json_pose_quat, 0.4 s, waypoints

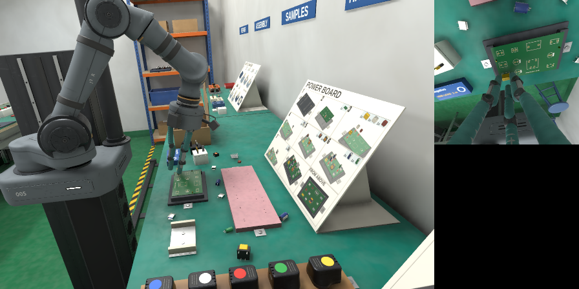R 41 364 50, -1 -28 -96, 86 49 -15, 22. Base. Camera 775 440 396, -93 7 -36, 10 99 -7
{"arm": {"position": [0.041, 0.364, 0.050], "rotation": [0.066, 0.491, 0.860, -0.123], "gripper": 0.022}, "base": [0.000, 0.000, 0.000]}

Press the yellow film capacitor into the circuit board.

{"arm": {"position": [0.041, 0.363, 0.046], "rotation": [0.066, 0.491, 0.860, -0.122], "gripper": 0.016}}
